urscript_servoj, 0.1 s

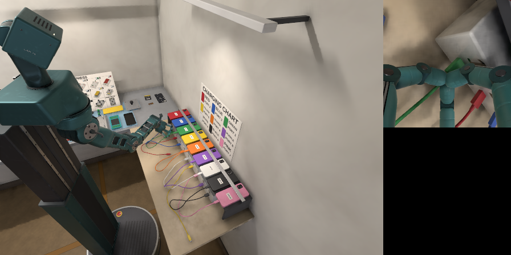R joints -66 30 58 16 -54 90, 358 517 30, 59 21 -78, 65 -70 30, 0, tips 0 -10 136, 5 3 134, -9 5 136. Torso joints 768. Base. Camera 445 -524 1016, 5 74 -67, 100 -4 3
servoj([-1.1455, 0.5242, 1.0140, 0.2799, -0.9378, 1.5631])
rq_move(254)
set_thumb([0.000, -0.010, 0.136])
set_index([0.005, 0.003, 0.134])
set_middle([-0.009, 0.005, 0.136])
set_torso([0.768])
set_base([0.000, 0.000, 0.0000])

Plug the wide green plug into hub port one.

servoj([-1.1381, 0.5371, 0.9916, 0.2848, -0.9234, 1.5497])
rq_move(251)
set_thumb([0.000, 0.005, 0.125])
set_index([-0.011, -0.006, 0.119])
set_middle([0.010, -0.006, 0.118])
set_base([0.000, 0.000, -0.0004])
